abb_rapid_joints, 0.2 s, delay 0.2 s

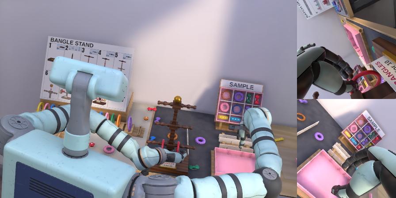R joints 75 74 -52 79 103 -68 25, 654 -359 933, 0 0 -100, 96 28 0, 38, tips 12 14 104, 18 65 106, 3 65 105. L joints 89 16 -93 88 12 -70 50, 577 -142 836, 92 12 -37, -15 99 -6, 14, tips 12 -26 105, 17 -53 105, 3 -53 105. Torso joints 172. Base. Camera -542 -430 1801, 79 31 -53, 41 -91 9
T_ROB_R: MoveAbsJ [74.7,73.7,-52.0,78.6,103.2,-68.4,24.7], vmax, fine, tool0;
T_ROB_R: g_MoveTo 38.2;
T_ROB_R: Set_thumb [12.2,14.0,104.4];
T_ROB_R: Set_index [18.1,64.8,105.7];
T_ROB_R: Set_middle [3.3,64.8,105.1];
T_ROB_L: MoveAbsJ [89.3,16.0,-92.8,87.6,11.5,-69.7,50.1], vmax, fine, tool0;
T_ROB_L: g_MoveTo 14.5;
T_ROB_L: Set_thumb [12.2,-25.7,104.7];
T_ROB_L: Set_index [17.3,-52.9,105.4];
T_ROB_L: Set_middle [2.9,-52.6,105.5];
Set_torso [172.3];
Set_base [0.0,0.0,0.0];

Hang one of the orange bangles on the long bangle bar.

T_ROB_R: MoveAbsJ [74.9,73.8,-52.0,78.8,103.3,-68.5,24.9], vmax, fine, tool0;
T_ROB_R: g_MoveTo 38.3;
T_ROB_R: Set_thumb [12.3,13.7,104.4];
T_ROB_R: Set_index [18.0,64.9,105.7];
T_ROB_R: Set_middle [3.4,64.9,105.1];
T_ROB_L: MoveAbsJ [88.2,33.1,-94.2,106.8,2.4,-62.3,54.6], vmax, fine, tool0;
T_ROB_L: g_MoveTo 12.4;
T_ROB_L: Set_thumb [12.2,-26.8,104.7];
T_ROB_L: Set_index [17.3,-51.9,105.4];
T_ROB_L: Set_middle [3.9,-51.6,105.5];
Set_torso [171.4];
Set_base [-0.1,-0.2,0.0];
